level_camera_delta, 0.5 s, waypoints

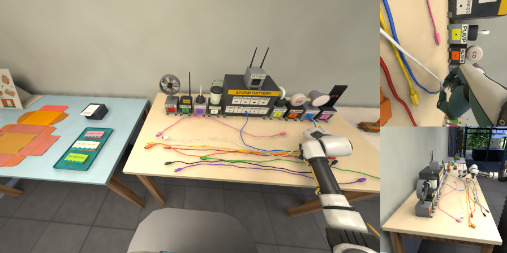R 642 542 388, 72 68 12, -17 0 99, 2, tips 18 35 106, 19 60 108, 7 45 63, -10 42 57, -22 41 51. Base. Camera 583, -1 74 68, 100 1 0

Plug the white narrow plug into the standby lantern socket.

R376492543500464501498t502519488i503480487m500500500r499501499l500500500 B500500500
